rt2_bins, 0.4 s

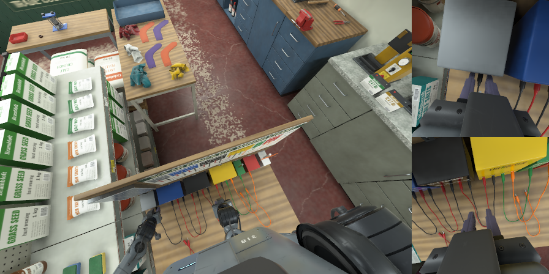R 126 -69 217, 19 0 -98, 0 -100 0, 26. L 204 322 71, 37 1 -93, -1 -100 -1, 26. Base. Camera 213 -19 1061, 34 -12 -93, -33 -94 0

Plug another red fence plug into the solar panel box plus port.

0 128 128 128 128 128 128 184 84 107 155 128 128 128 185 128 128 128
